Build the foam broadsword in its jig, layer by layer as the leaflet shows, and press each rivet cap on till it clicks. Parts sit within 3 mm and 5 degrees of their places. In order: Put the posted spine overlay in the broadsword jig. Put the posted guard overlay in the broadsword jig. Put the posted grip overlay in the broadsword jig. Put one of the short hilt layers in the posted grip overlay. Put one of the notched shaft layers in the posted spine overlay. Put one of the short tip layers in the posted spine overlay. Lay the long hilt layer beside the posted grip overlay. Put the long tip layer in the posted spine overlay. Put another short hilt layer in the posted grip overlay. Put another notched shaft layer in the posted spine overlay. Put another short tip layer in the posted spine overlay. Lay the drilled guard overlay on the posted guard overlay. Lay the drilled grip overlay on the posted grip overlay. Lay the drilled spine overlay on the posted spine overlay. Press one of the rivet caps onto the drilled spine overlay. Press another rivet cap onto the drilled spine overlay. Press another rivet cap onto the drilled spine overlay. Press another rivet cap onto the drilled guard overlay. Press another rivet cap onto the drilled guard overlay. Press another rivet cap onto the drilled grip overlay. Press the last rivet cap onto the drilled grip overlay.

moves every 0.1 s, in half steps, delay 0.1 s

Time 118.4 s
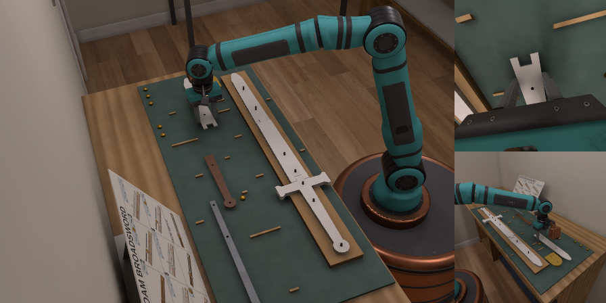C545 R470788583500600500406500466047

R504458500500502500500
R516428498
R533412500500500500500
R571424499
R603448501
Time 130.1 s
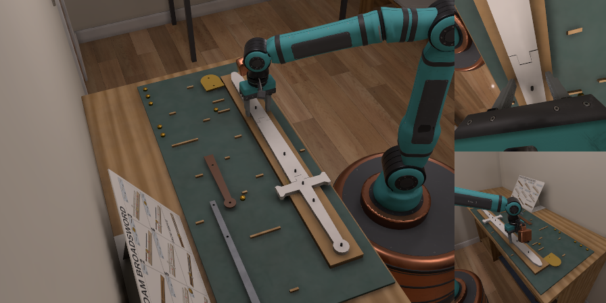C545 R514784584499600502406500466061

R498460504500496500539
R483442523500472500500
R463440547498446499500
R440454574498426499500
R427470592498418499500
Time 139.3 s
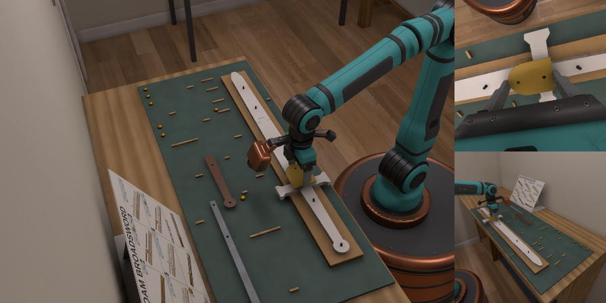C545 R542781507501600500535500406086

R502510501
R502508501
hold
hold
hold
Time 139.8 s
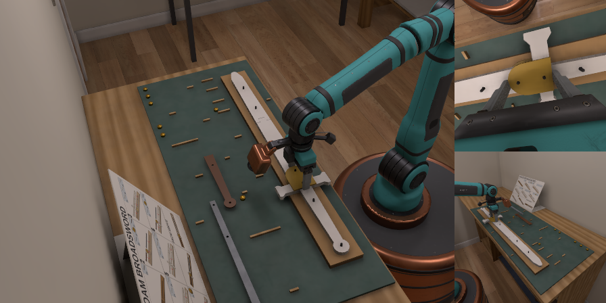C545 R542783507501600500535500406086

R501498503500500500514
R501498503500500500513
hold
R502498501
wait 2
R502482501500502500500
R497464503500508500460
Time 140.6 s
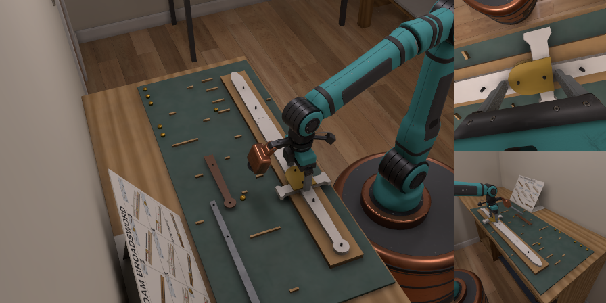C545 R542783507501600500535500406099

R472448505499530502460
R441446509499554502460
R409458512500572500462
R390474514500580500500
R383488515500584500500
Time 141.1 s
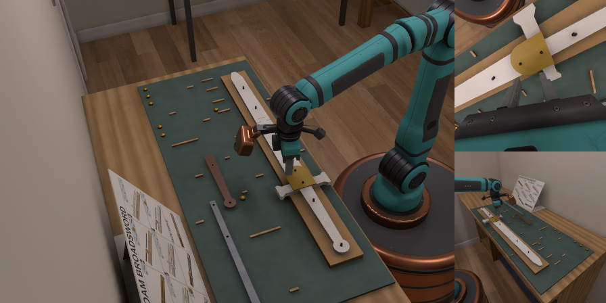C545 R534774508500600499509499400038

R381494516502584501500
R380496518502584501500
R378498517502584501500
R380500518500584500500
R381504516500584500500
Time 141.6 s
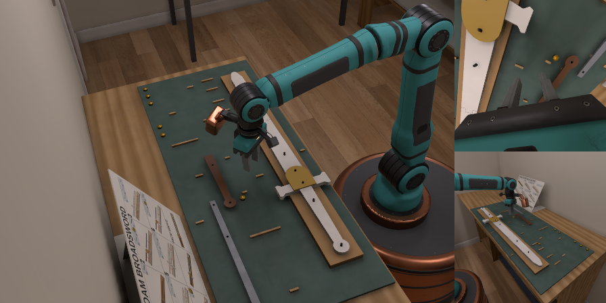C545 R508772511500600500448500415038

R390510516502580501500
R401518515502572501500
R430526510501556503500
R457528507499540502500
R483524503
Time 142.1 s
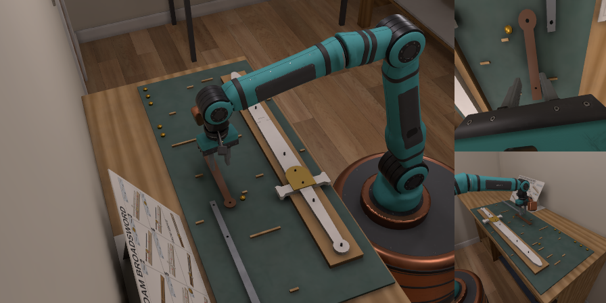C545 R483776514500600500408500460038

R497516503
R502508501500502500500
R502502501
hold
hold
hold
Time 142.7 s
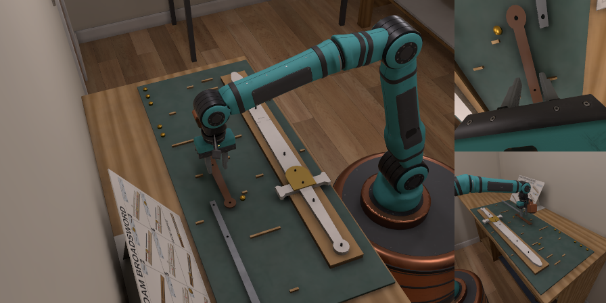C545 R482780514500600500406500466038

R502516501
R500534500
R500542500
R502538501
R502524501
R502514501
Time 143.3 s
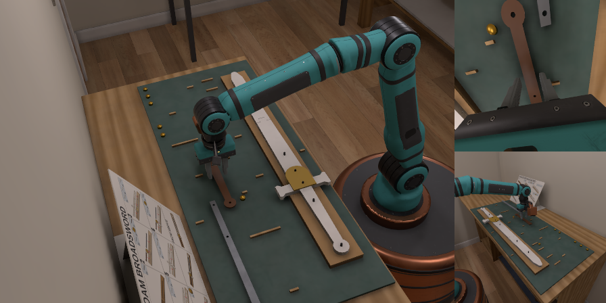C545 R482786514500600500406500466038

R502506501
hold
hold
hold
R502498501500500500477
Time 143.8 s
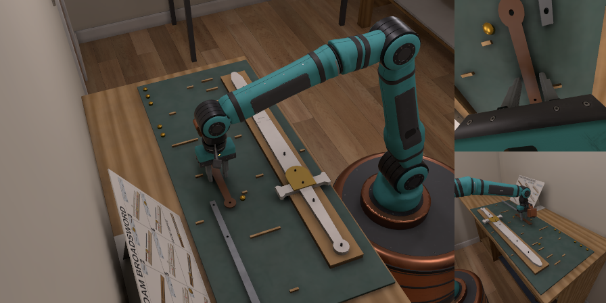C545 R482788514500600500406500466038

hold
hold
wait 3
R501480503
R504460502
R510430498
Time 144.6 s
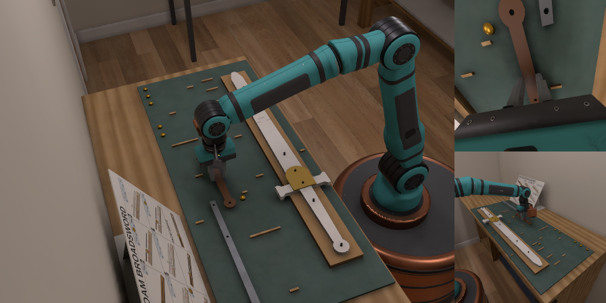C545 R482788514500600500406500466024

R523414488
R550420472
R580442455
R603466443
R612484437
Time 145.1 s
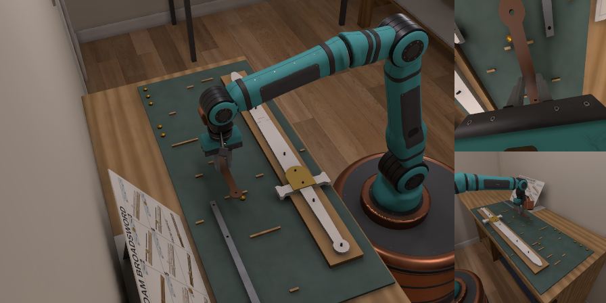C545 R487774511500600500406500466024

R615494436
R615498436
R613498435
R613498435
R613498435
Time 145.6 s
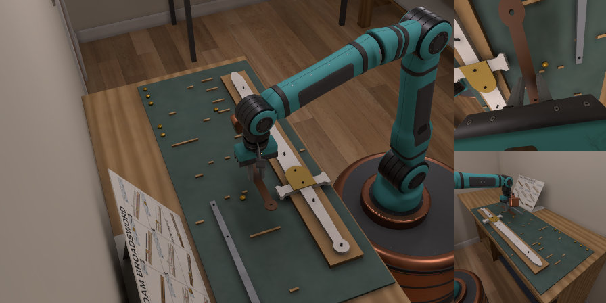C545 R513771496500600500406500466024

R615498436
R615498436
R615500436
R610504436
R606510440
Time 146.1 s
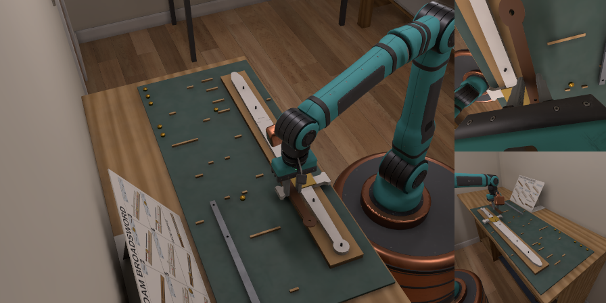C545 R535771483500600500406500466024

R585518453
R563522467
R535524481
R518520490
R505516498
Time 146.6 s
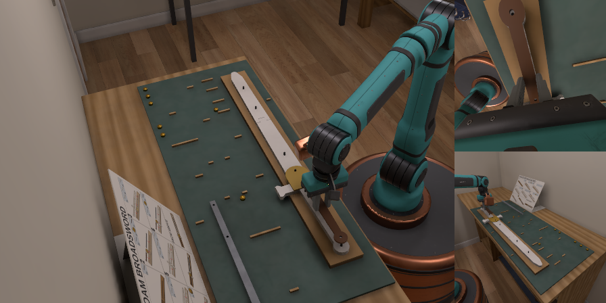C545 R554775473500600500406500466024

R504510502
hold
hold
hold
hold
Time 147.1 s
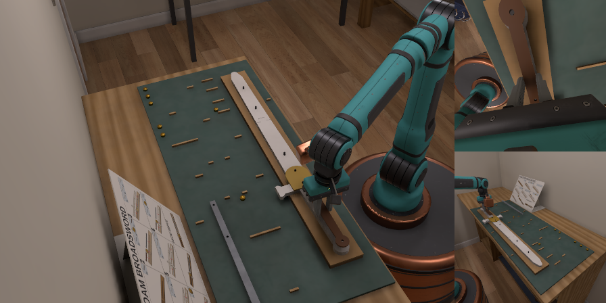C545 R555778472500600500406500466024

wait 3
R501502503
R501506503500502500500
R501508503
R501510503500500500500
R502510501
R502510501
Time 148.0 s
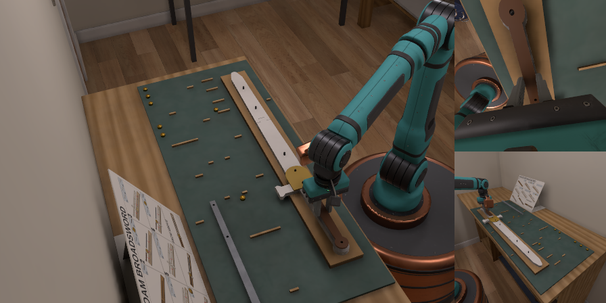C545 R555780472500600500406500466024

R502510501
R501510503
R501508503
hold
hold
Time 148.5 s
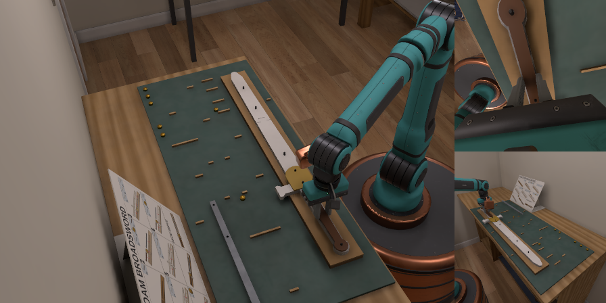C545 R555783472500600500406500466024

hold
R501498503500500500515
R501498503500500500513
hold
hold
hold
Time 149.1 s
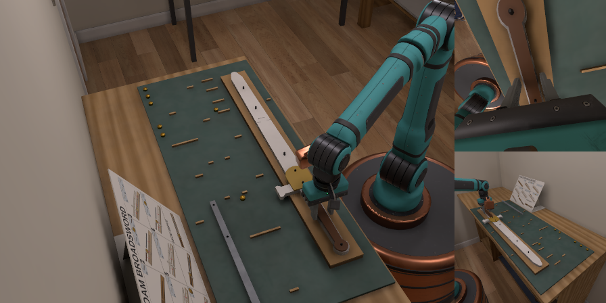C545 R555783472500600500406500466039

hold
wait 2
R502480501
R496462500499498502493
R468448494
R436448486500500500500
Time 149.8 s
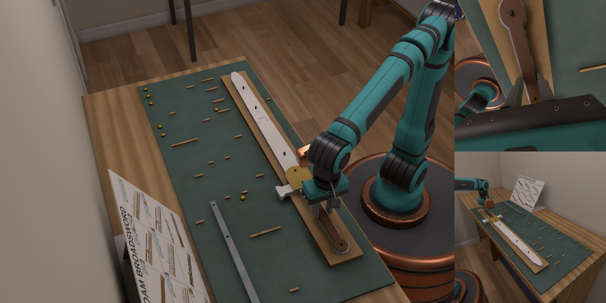C545 R555780472500600500406500466030

R403460476
R385474472
R375488470
R373494471
R373498471
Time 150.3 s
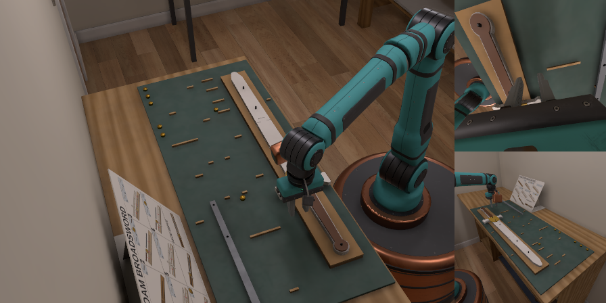C545 R535773466501600500406501466030

R373498471
R373500471
R375502470
R381508472
R395516474
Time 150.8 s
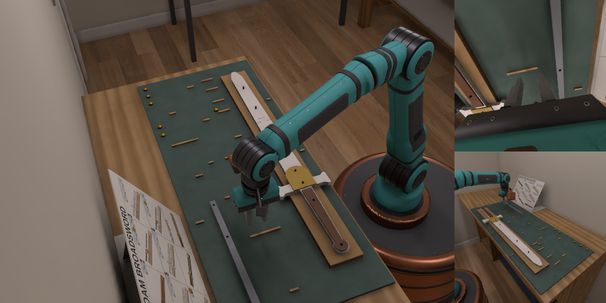C545 R507773459501600500406501466030

R424524483
R454528490
R479524497
R494518499
hold
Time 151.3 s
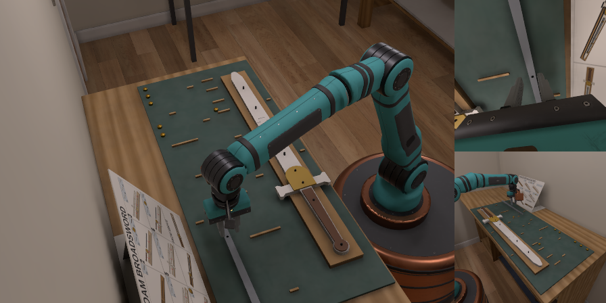C545 R491778455501600500406501466030

hold
hold
hold
R503514503
R504532502500498500500
R504540502
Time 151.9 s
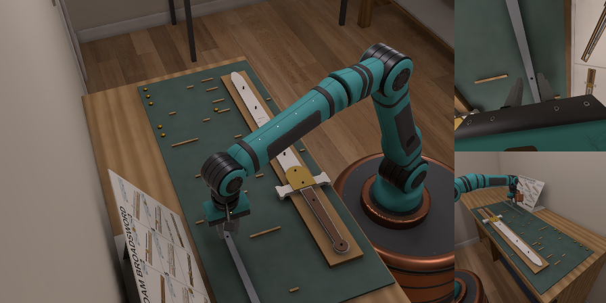C545 R491780455500600500406500466030

R502538501500500500500
R501524503
R501516503
hold
hold
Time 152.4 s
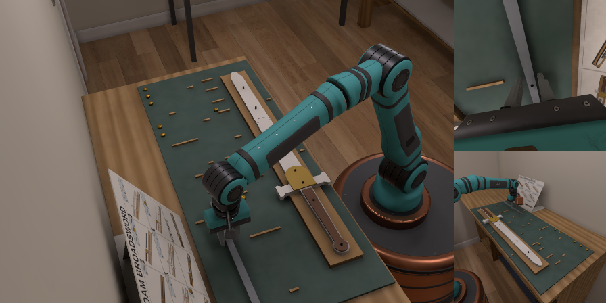C545 R491788455500600500406500466030

hold
hold
R502498501500500500470
hold
hold
